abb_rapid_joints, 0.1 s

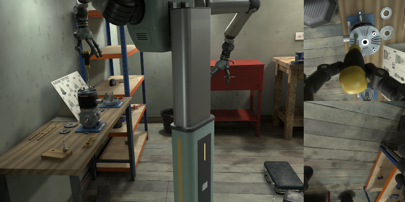R joints 84 137 -120 105 -44 7 6, 94 -635 202, 26 5 -96, 62 76 21, 117, tips 0 -68 145, 23 67 147, 0 67 147, -23 67 147. L joints 130 18 -128 106 -55 30 17, 508 92 442, 0 -2 -100, 92 38 -1, 24, tips 0 21 144, 23 -82 144, 0 -21 146, -23 -77 145. Torso joints 921. Base. Camera -784 1033 596, 64 -72 -27, -76 -65 -5
T_ROB_R: MoveAbsJ [84.1,136.7,-120.3,104.9,-44.5,6.9,6.1], vmax, fine, tool0;
T_ROB_R: g_MoveTo 117.3;
T_ROB_R: Set_thumb [0.0,-68.3,145.1];
T_ROB_R: Set_index [23.0,66.6,147.1];
T_ROB_R: Set_middle [0.0,66.7,146.7];
T_ROB_R: Set_ring [-23.0,67.1,146.8];
T_ROB_L: MoveAbsJ [130.3,18.1,-128.1,106.4,-55.4,30.0,17.4], vmax, fine, tool0;
T_ROB_L: g_MoveTo 24.1;
T_ROB_L: Set_thumb [0.0,21.1,144.0];
T_ROB_L: Set_index [23.0,-81.8,143.9];
T_ROB_L: Set_middle [0.0,-20.7,145.8];
T_ROB_L: Set_ring [-23.0,-77.2,145.5];
Set_torso [920.9];
Set_base [0.0,0.0,0.0];

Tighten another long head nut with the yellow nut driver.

T_ROB_R: MoveAbsJ [84.0,136.7,-120.1,105.0,-44.6,6.9,6.2], vmax, fine, tool0;
T_ROB_R: g_MoveTo 117.7;
T_ROB_R: Set_thumb [0.0,-69.2,145.1];
T_ROB_R: Set_index [23.0,65.9,147.2];
T_ROB_R: Set_middle [0.0,66.5,147.1];
T_ROB_R: Set_ring [-23.0,66.2,146.8];
T_ROB_L: MoveAbsJ [130.5,17.7,-128.9,106.0,-55.1,30.7,-11.5], vmax, fine, tool0;
T_ROB_L: g_MoveTo 9.6;
T_ROB_L: Set_thumb [0.0,-3.8,132.9];
T_ROB_L: Set_index [23.0,-81.4,144.0];
T_ROB_L: Set_middle [0.0,18.2,123.8];
T_ROB_L: Set_ring [-23.0,-77.1,145.5];
Set_torso [919.5];
